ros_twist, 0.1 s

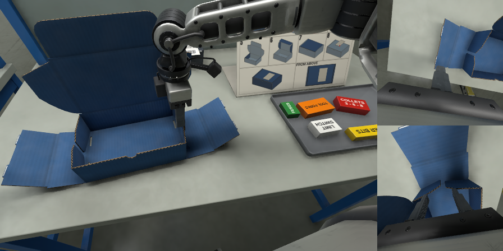R 445 -101 83, 2 0 -100, -100 5 -2, 58. L 408 292 134, 6 -14 -99, -6 -99 13, 0. Base. Head -18 50. Camera 112 -24 436, 61 -20 -76, -31 -95 0

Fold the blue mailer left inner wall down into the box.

right_twist: {linear: {x: 0.000, y: 0.000, z: 0.000}, angular: {x: 0.00, y: 0.00, z: 0.00}}
right_gripper: {position: 0.058}
left_twist: {linear: {x: -0.007, y: 0.055, z: -0.183}, angular: {x: -0.04, y: 0.18, z: -0.03}}
left_gripper: {position: 0.000}
cmd_vel: {linear: {x: 0.000, y: 0.000}, angular: {z: 0.00}}
head: {pan: 0.00, tilt: 0.00}
